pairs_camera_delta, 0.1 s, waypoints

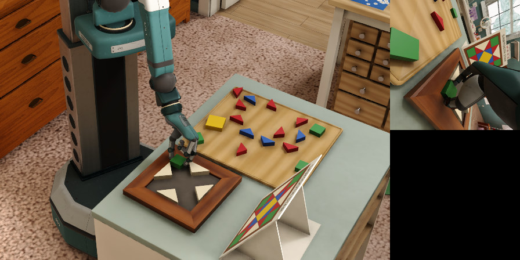R -46 86 1922, -26 92 29, 84 36 -41, 22, tips 14 21 124, 16 71 126, 7 45 65. Base. Camera 1352, 4 -76 -65

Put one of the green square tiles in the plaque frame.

position x=+0 y=+0 z=+0 rotation rx=+0.0 ry=+0.0 rz=+0.1 grip=-1 thumb thumb_x=+0 thumb_y=-1 thumb_z=+0 index index_x=+0 index_y=+1 index_z=+0 middle middle_x=+0 middle_y=+0 middle_z=+0 | base forward=+0 left=+0 turn_left=+0.1
